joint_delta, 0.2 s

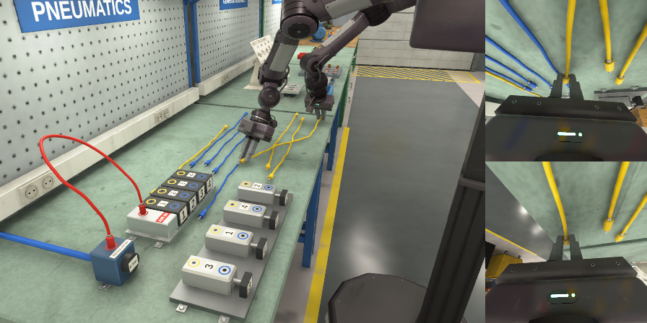R joints 71 12 -123 57 -72 -22 -135, 516 -261 28, 9 -54 -84, 99 17 0, 12. L joints 72 10 -127 52 -71 -15 -132, 523 268 28, 5 54 -84, -100 9 0, 12. Torso joints 924. Base. Camera -104 1081 510, 56 -71 -43, -79 -62 0

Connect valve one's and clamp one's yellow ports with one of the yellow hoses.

R563597549640507535497488 L574596554665506518517488 B500500500
